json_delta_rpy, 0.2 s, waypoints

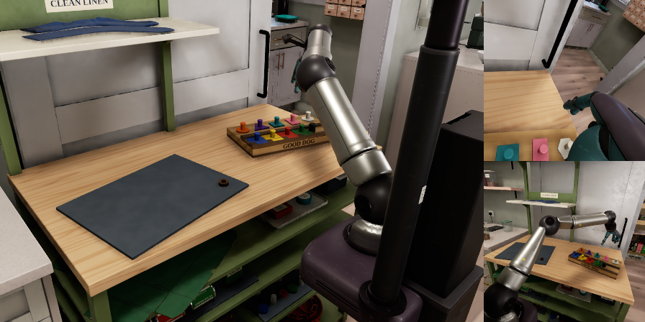R 666 -378 188, 15 14 -98, 70 -71 1, 96, tips 15 -12 123, 24 106 124, 6 107 126, -10 40 66, -21 39 60. Base. Camera -322 758 625, 67 -59 -45, -66 -75 2

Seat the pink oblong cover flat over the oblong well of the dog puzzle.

{"arm": {"position": {"x": -3.5, "y": 3.7, "z": 2.7}, "thumb": {"thumb_x": 0.1, "thumb_y": 0.1, "thumb_z": 0.0}, "index": {"index_x": -0.1, "index_y": 0.2, "index_z": 0.0}, "middle": {"middle_x": -0.1, "middle_y": 0.2, "middle_z": 0.0}, "ring": {"ring_x": -0.1, "ring_y": -0.1, "ring_z": 0.0}, "little": {"little_x": 0.3, "little_y": 0.0, "little_z": 0.0}}}
